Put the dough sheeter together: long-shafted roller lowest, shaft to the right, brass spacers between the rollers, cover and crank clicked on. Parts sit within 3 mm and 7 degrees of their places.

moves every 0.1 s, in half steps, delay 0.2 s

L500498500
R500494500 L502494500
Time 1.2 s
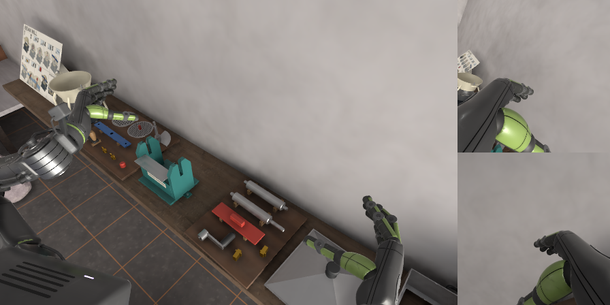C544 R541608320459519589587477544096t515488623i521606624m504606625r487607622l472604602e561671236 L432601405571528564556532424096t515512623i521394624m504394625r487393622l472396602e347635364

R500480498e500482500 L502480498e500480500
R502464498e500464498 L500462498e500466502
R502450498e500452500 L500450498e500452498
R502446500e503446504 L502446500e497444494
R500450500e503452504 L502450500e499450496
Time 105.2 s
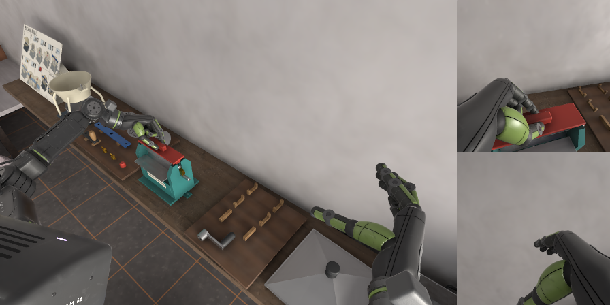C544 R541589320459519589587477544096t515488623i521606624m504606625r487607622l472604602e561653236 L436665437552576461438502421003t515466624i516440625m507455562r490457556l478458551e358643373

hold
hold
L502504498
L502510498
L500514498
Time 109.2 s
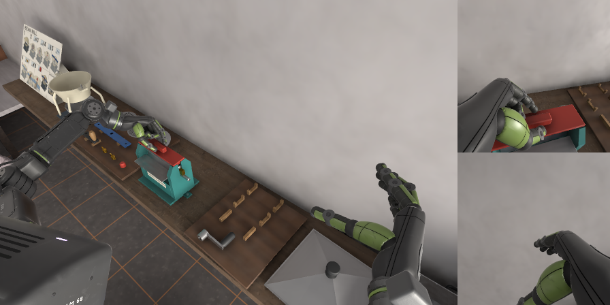C544 R541589320459519589587477544096t515488623i521606624m504606625r487607622l472604602e561653236 L436665437552576461438502422012t515473624i515433626m507458571r490459564l479461558e358643373

L475440509
L478442504r500501501
L488464500m499499502
hold
hold
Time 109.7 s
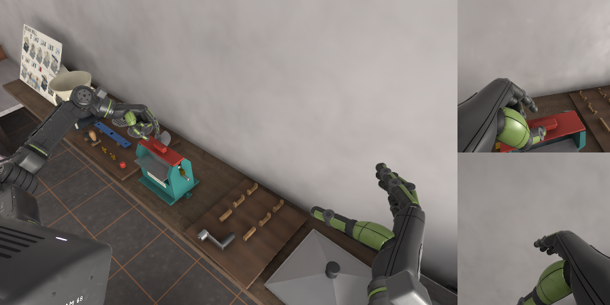C544 R541589320459519589587477544096t515488623i521606624m504606625r487607622l472604602e561653236 L430654440552576461438502421013t515473624i515433626m507457573r490459566l478461559e359641375

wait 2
Li499500500
Lt500507502i500491502m500500508
Lt500520502i500478502m499494527
Lt500532500i503471500m498468546
Lt500532497i507472497m500447541
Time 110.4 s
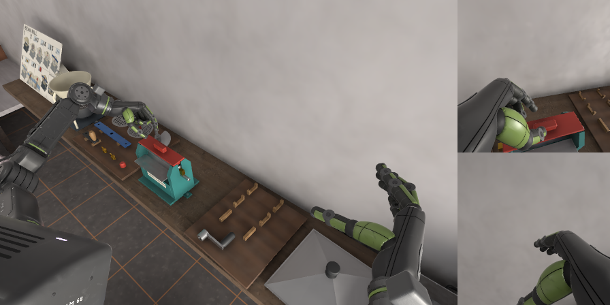C544 R541589320459519589587477544096t515488623i521606624m504606625r487607622l472604602e561653236 L430653440552576461438502422024t515480626i515424628m506457584r490460566l478461559e359641375

Li506481497m501445524
Li506490497m502466505
Lt500504499m501483500
hold
hold
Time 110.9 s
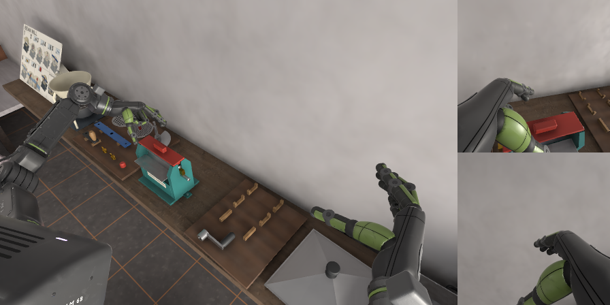C544 R541589320459519589587477544096t515488623i521606624m504606625r487607622l472604602e561653236 L430653440552576461438502422096t515512623i523397625m506397625r490460566l478461559e359641375

hold
L519502474503500504500t500491502i500507500m500510500
L541508447507500507500t500488502i500509500m500512500
L555514424510502508500t500487501m500512500
L561516415510502510500t500489500i500509499m500512500
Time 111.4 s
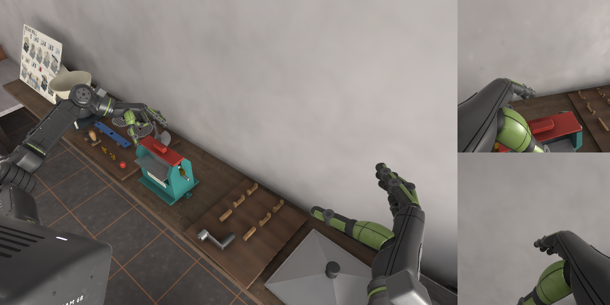C544 R541589321459519589587477544096t515488623i521606624m504606625r487607622l472604602e561653236 L434655435550578462438502422088t515505625i523404626m506401625r490460566l478461559e356638373

L567520412510502510500t500491499i500510499m500512500
L569522412510502510500t500489500i500511500m500512500
L567528414510502510500t500488500i500512500m500512500
L565532416510502508500t500488500i500512500m500512500
L562534419510502508500t500490500i500512500m500512500
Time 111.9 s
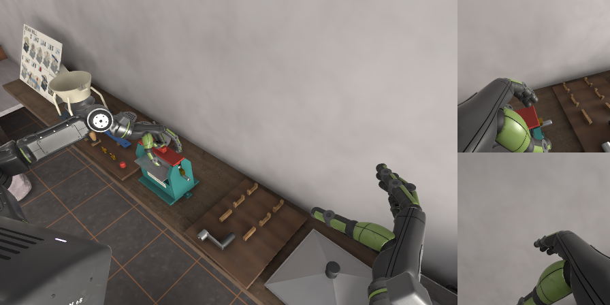C544 R541589320459519589587477544096t515488623i521606624m504606625r487607622l472604602e561653236 L451662413541586469436503423055t515489625i523419625m506419625r490460566l478461559e351631370

L562538419512500510500t500491500i500512500m500512500
L562544421512500510500t500490500i500510500m500507500
L561548423512500510500t500490500i500505500m500505500
L559554424510502510500t500499500
L557554426510502510500t501495498i500504499m500506499r500500498l501499499
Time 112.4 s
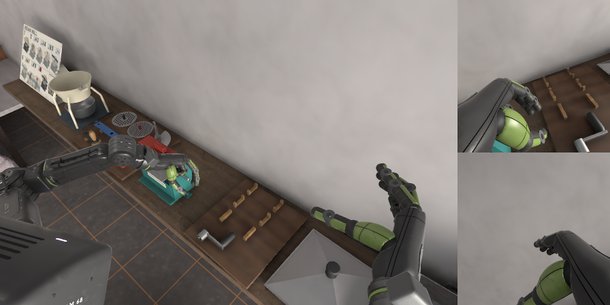C544 R541589320459519589587477544096t515488623i521606624m504606625r487607622l472604602e561653236 L468674392533592478435505424024t515474625i523436625m506434625r490460566l478461559e362650375

L554556431512502510500t500498500i500501500m500501500r499500500l501500500
L548554440512500508500t501492498i500503499m500502499r500500499l500500499
L534556455507500507500t500499501i500499501m500499501r500500501l500500501
L519552472505500505500t500498500i500501500m500502500
L508532486t499503501i500498501m500499501
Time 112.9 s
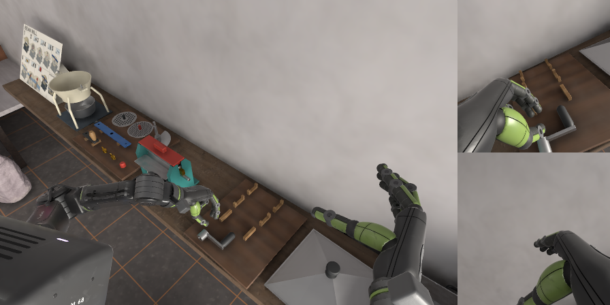C544 R542589320459519589587477544096t515488623i521606624m504606625r487607622l472604602e561653236 L481689376524596485434506425015t516468623i523438625m506437625r490460565l479461559e380668375

L501510496t499501500i500499500
hold
hold
hold
hold
L496498501
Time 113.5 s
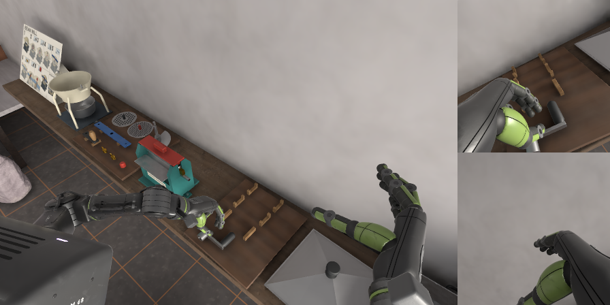C544 R542589320459519589587477544096t515488623i521606624m504606625r487607622l472604602e561653236 L482694375523596487434505425018t515469624i524437625m506436626r490460566l479461560e382671374

hold
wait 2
Rt505503501i500503499
Rt534524502i501513494m500508499r500503499
Rt557554489i503522488m500522494r499512496l498504497
Rt554581469i505532477m500536486r497525488l494507495
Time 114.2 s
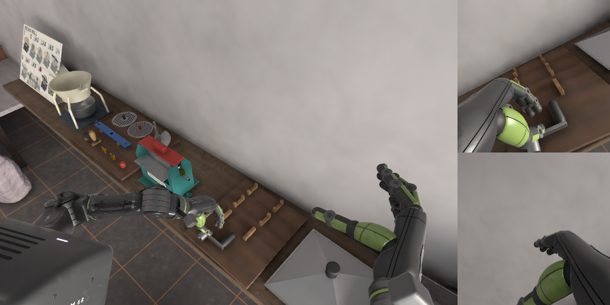C544 R542589320459519589587477544096t518490624i521607624m504606625r487607622l472604602e561653236 L482694375523596487434505425018t515469624i524437625m506436626r490460566l479461560e381671374

Rt517590453i505526479m500533484r496528483l491513489
Rt487569460i503515486m501522486l490516486
Ri501506493m501512489r498510492l493512489
Rt489511493i499500500m500505495
Rt495494506i494480515m499481513r500492506l499500499
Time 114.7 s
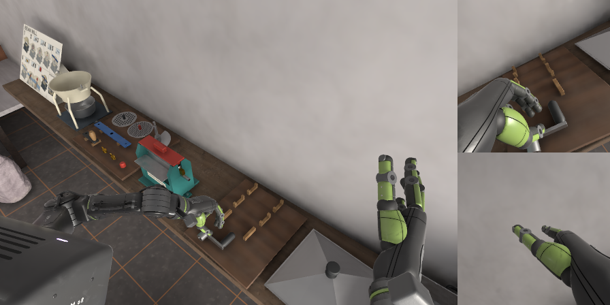C544 R542589320459519589587477544032t567596578i526638603m504648608r484637605l463617593e561653236 L482694375523596487434506425018t515469624i524437625m506436626r490460566l479461560e381671374

Rt493479513i490447525m499432520r502452518l502478513
Rt483466512i493423520m501400489r505412497l510438511
Rt471457502i497433506m502417459r506414460l516423481
Rt470461493m503458451r505448450l513443460
Rt479475493l509477460
